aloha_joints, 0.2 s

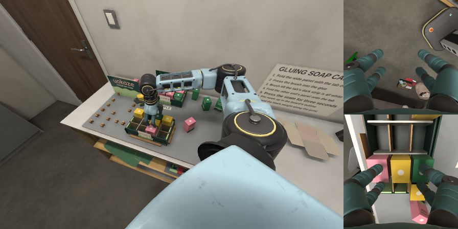R joints 75 64 -84 113 -99 85 -68, 435 -261 122, 0 1 -100, 44 -90 0, 60, tips 19 -38 131, 19 38 131, -19 38 131, -19 -38 131. L joints 96 85 -87 112 -86 98 -103, 403 391 239, 0 -1 -100, -65 -76 1, 58, tips 18 37 131, 19 -37 131, -19 -37 131, -19 37 131. Torso joints 718. Base. Head -46 50. Camera 107 -55 614, 44 -46 -77, -72 -70 0
[1.679, 1.485, -1.514, 1.963, -1.493, 1.714, -1.792, 0.52, 0.018, 0.037, 0.131, 0.019, -0.037, 0.131, -0.019, -0.037, 0.131, -0.019, 0.037, 0.131, 1.309, 1.121, -1.469, 1.967, -1.728, 1.483, -1.183, 0.53, 0.019, -0.038, 0.131, 0.019, 0.038, 0.131, -0.019, 0.038, 0.131, -0.019, -0.038, 0.131, 0.718, 0.000, 0.000, 0.000, -0.802, 0.874]

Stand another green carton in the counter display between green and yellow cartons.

[1.680, 1.486, -1.514, 1.965, -1.493, 1.715, -1.791, 0.52, 0.018, 0.037, 0.131, 0.019, -0.038, 0.131, -0.019, -0.038, 0.131, -0.019, 0.037, 0.131, 1.329, 1.228, -1.436, 2.005, -1.683, 1.513, -1.166, 0.54, 0.019, -0.039, 0.131, 0.019, 0.038, 0.131, -0.019, 0.039, 0.131, -0.019, -0.038, 0.131, 0.718, 0.000, 0.000, 0.000, -0.800, 0.874]
